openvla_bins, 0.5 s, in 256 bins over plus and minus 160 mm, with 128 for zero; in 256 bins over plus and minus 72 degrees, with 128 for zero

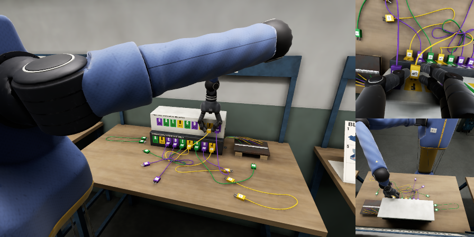R 184 58 1157, 1 90 43, -98 -9 20, 21, tips 0 -22 176, 15 23 178, -15 20 178. Base. Camera 667, -2 -92 -38

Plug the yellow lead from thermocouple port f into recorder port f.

125 136 124 151 119 112 38 128 126 128 128 128 128 128 127 128 128 128 128
